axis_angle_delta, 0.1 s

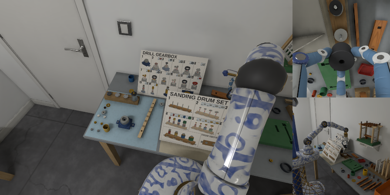R 590 -192 207, 1 0 -100, 78 -63 1, 42, tips 0 -29 146, 26 15 146, -25 14 146. Base. Camera 15 166 780, 61 13 -78, 20 -98 0

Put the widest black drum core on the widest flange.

position: -0.1 0.0 -0.6; gripper: 2.7; thumb: 0.0 1.5 -0.6; index: -2.0 -1.1 -0.9; middle: 2.0 -1.1 -1.0
base: 0.0 0.0 0.0
